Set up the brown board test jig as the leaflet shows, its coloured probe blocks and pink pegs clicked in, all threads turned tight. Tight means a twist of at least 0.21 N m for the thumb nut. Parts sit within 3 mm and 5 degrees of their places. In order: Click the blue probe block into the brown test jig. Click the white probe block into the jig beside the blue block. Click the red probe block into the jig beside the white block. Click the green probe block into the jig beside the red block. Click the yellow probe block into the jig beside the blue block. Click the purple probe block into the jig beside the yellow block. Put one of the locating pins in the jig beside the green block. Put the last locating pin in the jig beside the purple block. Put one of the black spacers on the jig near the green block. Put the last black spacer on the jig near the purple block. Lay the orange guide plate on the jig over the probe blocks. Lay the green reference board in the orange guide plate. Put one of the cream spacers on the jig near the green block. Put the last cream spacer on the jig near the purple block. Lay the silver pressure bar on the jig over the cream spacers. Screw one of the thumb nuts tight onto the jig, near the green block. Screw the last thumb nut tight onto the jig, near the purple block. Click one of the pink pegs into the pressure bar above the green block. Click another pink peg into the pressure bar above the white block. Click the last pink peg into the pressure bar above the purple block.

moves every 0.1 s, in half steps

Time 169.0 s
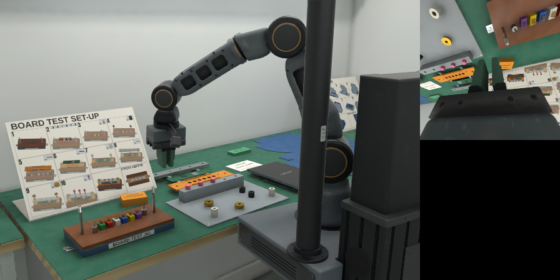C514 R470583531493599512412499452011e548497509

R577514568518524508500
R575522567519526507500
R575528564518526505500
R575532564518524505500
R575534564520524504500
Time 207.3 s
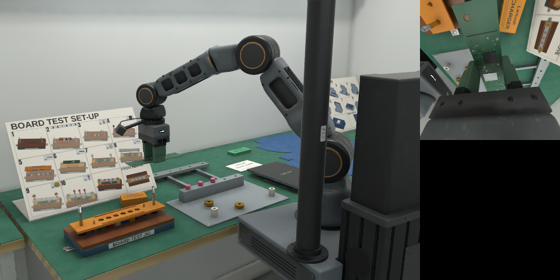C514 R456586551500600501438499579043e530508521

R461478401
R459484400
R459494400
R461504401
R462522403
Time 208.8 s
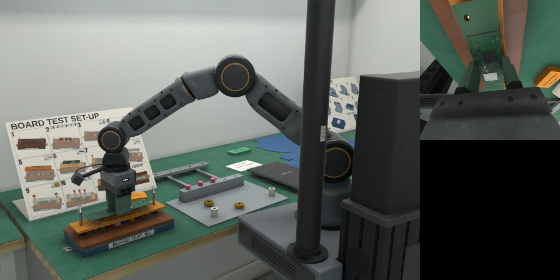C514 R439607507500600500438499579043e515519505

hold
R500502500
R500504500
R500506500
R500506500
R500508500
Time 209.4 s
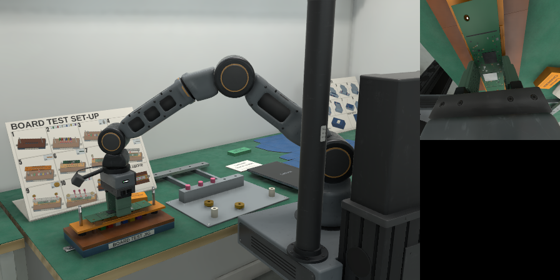C514 R439608507500600500438499579043e514520505

R500508500
R500506500
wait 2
R500500500500500500510
R500500500500500500508
hold
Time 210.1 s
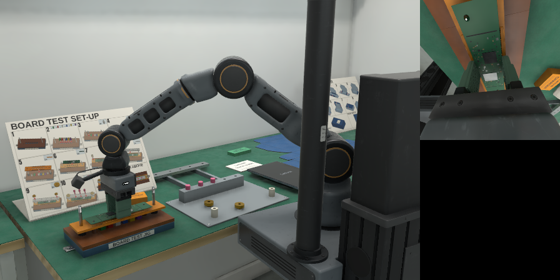C514 R439609507500600500438499578044e514520505

hold
hold
hold
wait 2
R500492500
R501480501
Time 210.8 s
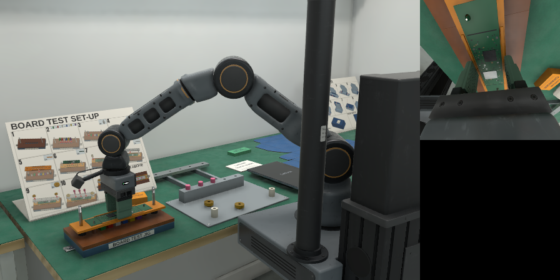C514 R439609507500600500438499578051e514520505

R510458505500504500500
R522440507500512500500
R546440516500526500500
R567452524500540500500
R578468527500548500500
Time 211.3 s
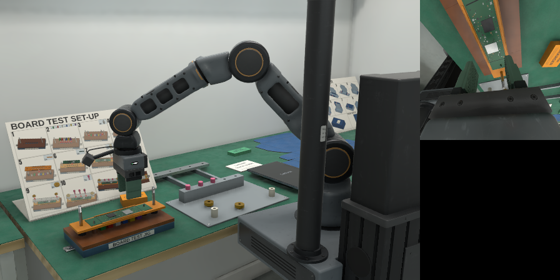C514 R448596510499600501454499589051e525510506

R582482529500550500483
R585492529499550499500
R587496529500550497500
R585500529501550499500
R585506529500552500500
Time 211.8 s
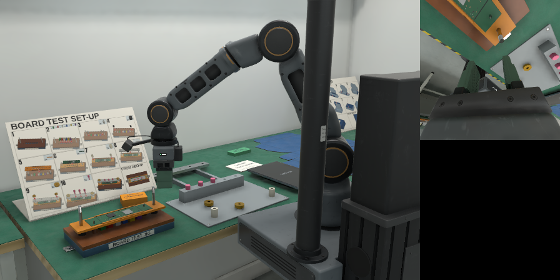C514 R471593518499600501500499600040e543499508

R585512529499550499500
R585516529500548497500
R582524529501548499500
R578534527500546500500
R568548523500540500500
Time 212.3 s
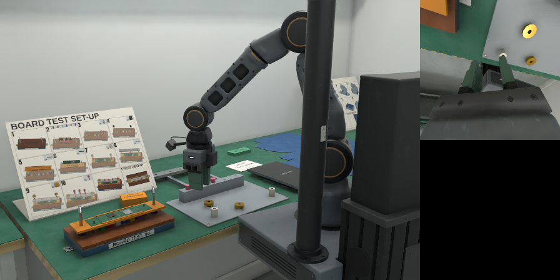C514 R494599526499600500545500589034e556494509

R557560519500534500500
R535560512501520499500
R514550507500508497500
R504532502
R501518501
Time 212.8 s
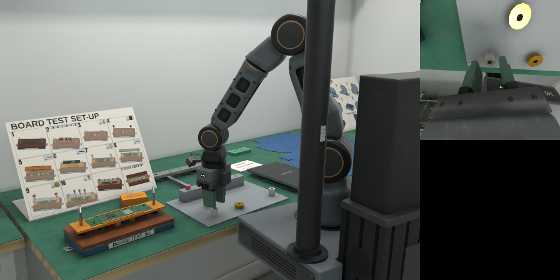C514 R502613529500600500560500580034e550496512

R500508500501500501500
hold
hold
hold
R500510500
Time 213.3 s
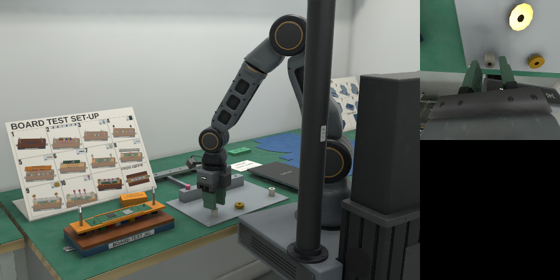C514 R502614529500600501560500580034e550496512

R501520499
R500522500
R500518500
R500512500
R500506500
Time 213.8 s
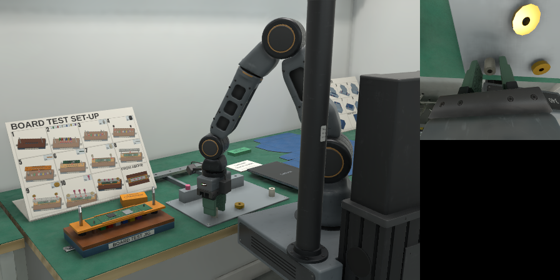C514 R502619529500600501560500580034e545498514

hold
R500502500
R500500500499500501475
R500500500
hold
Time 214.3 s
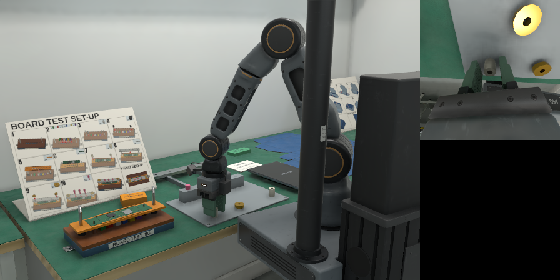C514 R502619529499600500560500580034e545498514

R500502500
hold
hold
hold
hold
R500488500
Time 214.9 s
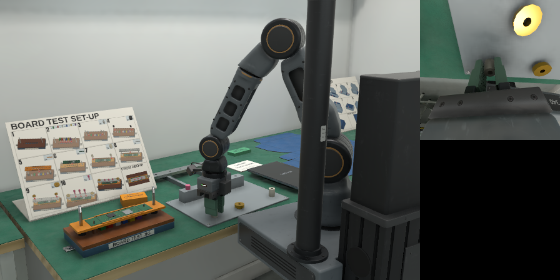C514 R502620529499600500560500580019e545498514

R499474499
R493450495500502500500
R479430492501504499500
R457428482499508499500
R435438472499512499500
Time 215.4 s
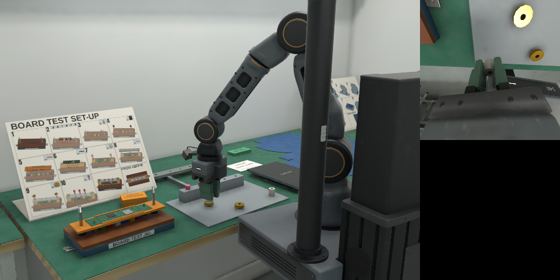C514 R497605527499600500562500578019e554495510

R421454465500514500500
R415464461500514500500
R412472461499516501500
R410476459499516501500
R410480459500516500500
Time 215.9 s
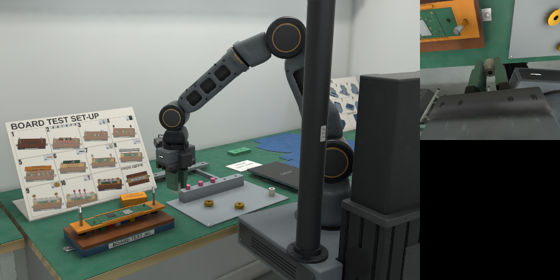C514 R474595516500600500573500569019e544498507

R408484459501516501500
R408486459500516503500
R410486459499516501500
R409488460499516501500
R408492459500516500500
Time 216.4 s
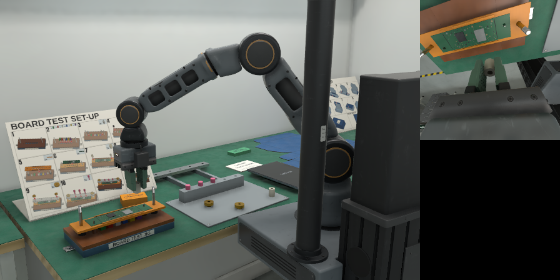C514 R449591505500600501583500556019e527508504

R408494459500516500500
R409496458500516503500
R412498461500516503500
R416502462500516500500
R435510472500512500500
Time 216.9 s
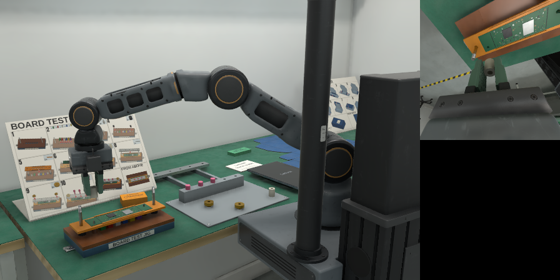C514 R424590494500600501590499543019e508529499

R457514482500508503500
R479512492
R492508497
R497504500
hold
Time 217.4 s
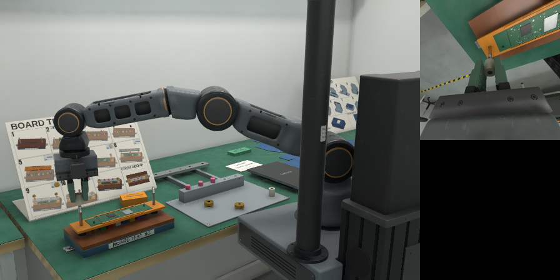C514 R418592491499600501592500539019e503538498

hold
hold
R501500501
R501504501
R501506501
R500508500
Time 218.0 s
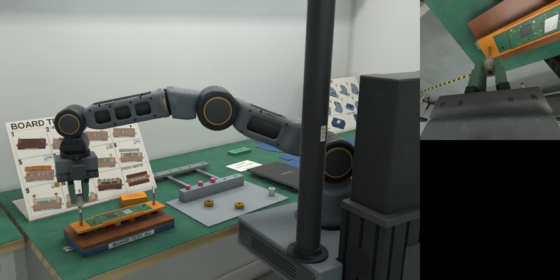C514 R419594491499600501592501539019e503538498

R500508500
R500508500
R500506500
hold
hold
hold
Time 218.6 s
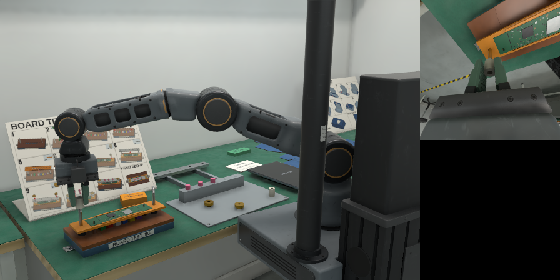C514 R418595491499600501592501539019e503538498

R501510501
R501522501
R500532500
R500536500
R500540500
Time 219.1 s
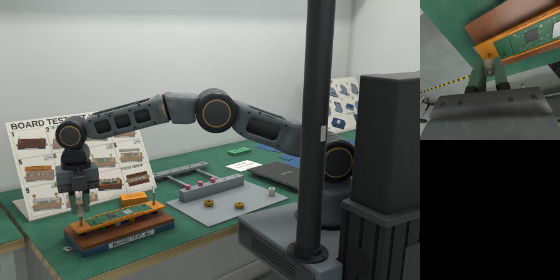C514 R418601491499600501592500539019e502540498

R500534500
R500522500500500500500
R500512500
hold
R500502500
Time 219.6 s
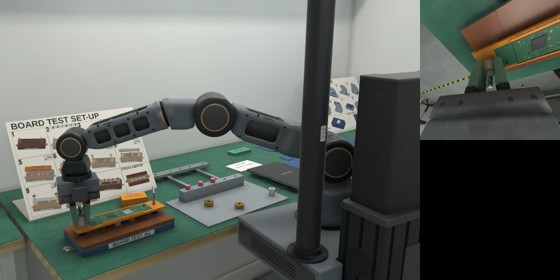C514 R418607491499600501592500540019e502542498

hold
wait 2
R500500500500500500510
R500498500500500500509
hold
hold
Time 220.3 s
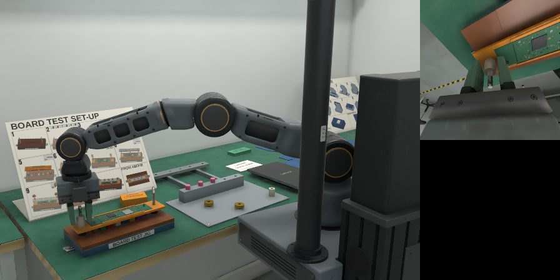C514 R418607491499600501592500540028e501542497

hold
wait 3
R501484501
R503468500
R501452499
R504444502
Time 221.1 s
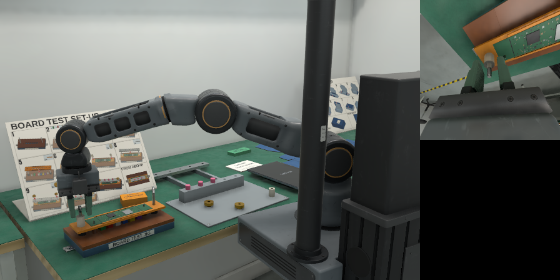C514 R419601491499600501592500539028e502539498

R520448514
R544458528499498499500
R570470543500496500500
R588480551500494500500
R597486556500494500500
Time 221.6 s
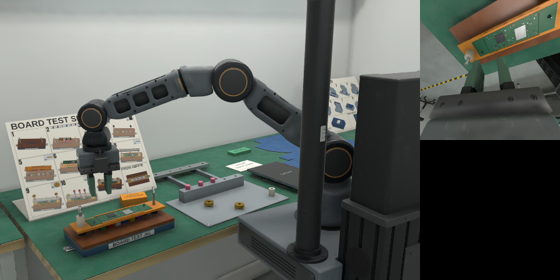C514 R433591499499600501591501542028e515519502

R598492557500494500500
R596494557500494497500
R594496555500494497507
R596498557501494499500
R598500557501494499500
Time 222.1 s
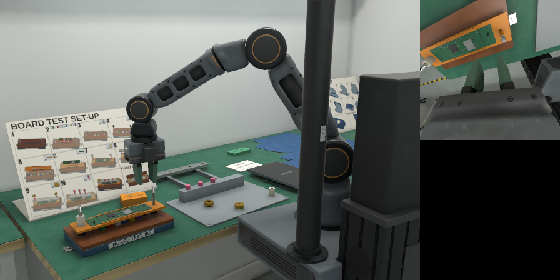C514 R459590515499600501588501547028e535502507

R597500558
R596502557499496499500
R594502555499494499500
R594504555501494499500
R597506558501494499500
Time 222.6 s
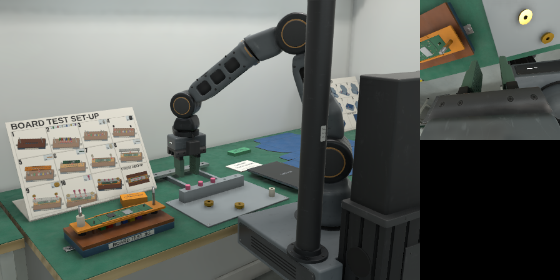C514 R486590531499600500586500551035e554495510

R595506560500494500500
R594506558501494499500
R596508557501494499500
R596510557500494497500
R594514558500494497500
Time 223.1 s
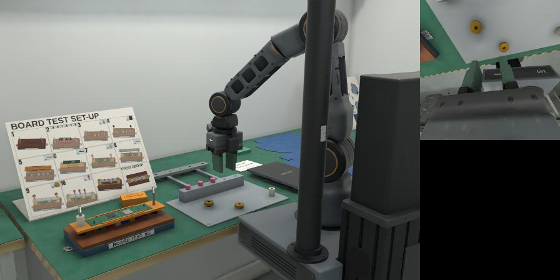C514 R512593546499600500583500556035e568492508

R594516558501494499500
R594518558501496499500
R593526557501496499500
R590534557501494499500
R583546552500494497500
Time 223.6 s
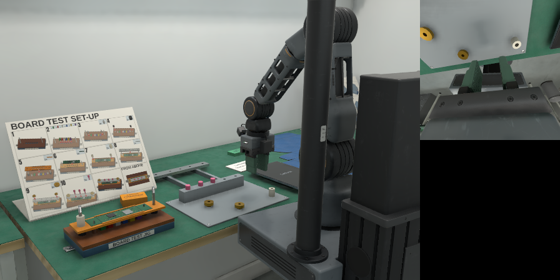C514 R538599561499600500580500560035e571492509

R572556546500496497500
R546558531
R523550517501498499500
R509534508
R503520503
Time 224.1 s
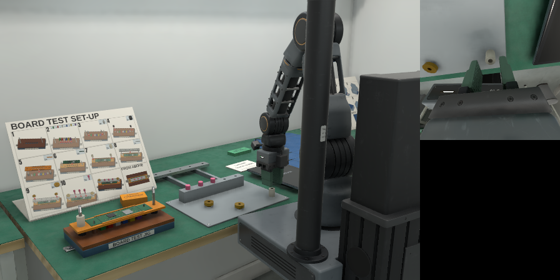C514 R549613568500600500578500562035e567494522

R501510501
hold
hold
hold
R497510500
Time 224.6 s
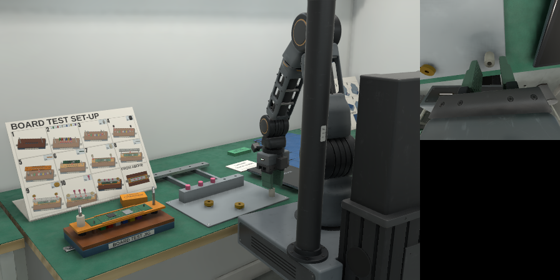C514 R549614568500600500578500562035e567495523

R497522500
R499524501
R500520500
R500514500
R500508500
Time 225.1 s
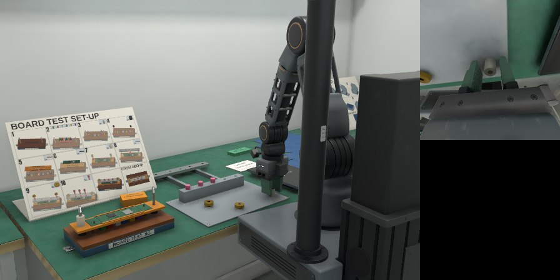C514 R549619568500600500578500562035e565497528

hold
hold
R500500500501500501474
hold
hold
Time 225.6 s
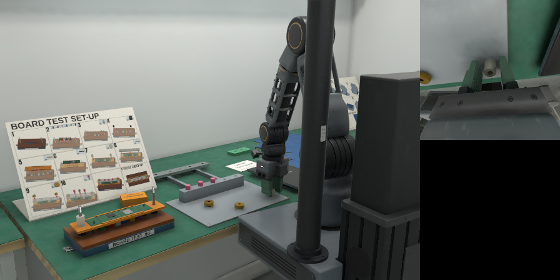C514 R549620568500600501578500562033e565497529

hold
hold
hold
hold
hold
R500488500
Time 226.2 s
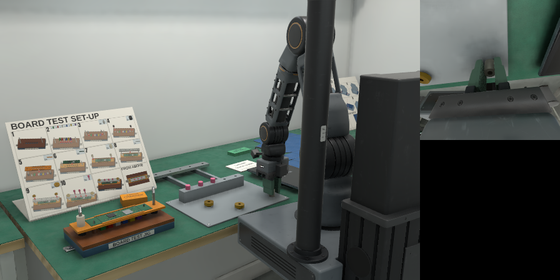C514 R549620568500600501578500562018e565497529

R499474499
R489448494
R477428489499496499500
R452428476499492499500
R429438464500488500500
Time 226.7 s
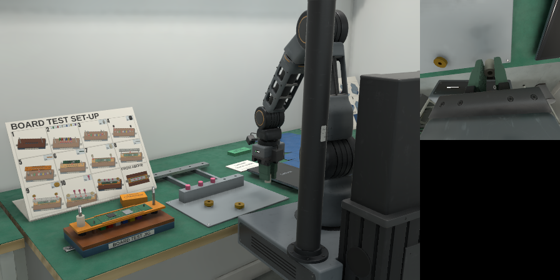C514 R543605565500600501577499564018e569493514

R413452459499486501500
R409464455499484501500
R406472455499484501500
R404476452499484501500
R404482452499484501500
